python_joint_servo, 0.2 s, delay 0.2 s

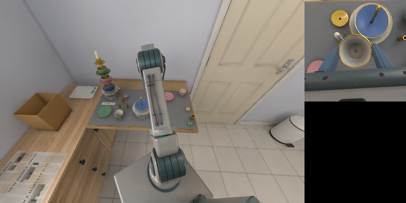R joints 17 46 -12 70 10 94 0, 542 -195 1023, -42 25 -87, 50 87 1, 65. Torso joints 542. Base. Head -31 48. Camera -8 109 1552, 58 -35 -74, -52 -86 0
arm.servo_j([0.292, 0.797, -0.214, 1.226, 0.181, 1.647, 0.001])
arm.gripper.move(0.065)
torso.move(0.542)
base.move(0.000, 0.000, 0.000)
head.move(-0.541, 0.831)

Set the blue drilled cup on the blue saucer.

arm.servo_j([0.166, 0.632, -0.148, 1.397, -0.042, 1.615, -0.266])
arm.gripper.move(0.057)
head.move(-0.539, 0.831)
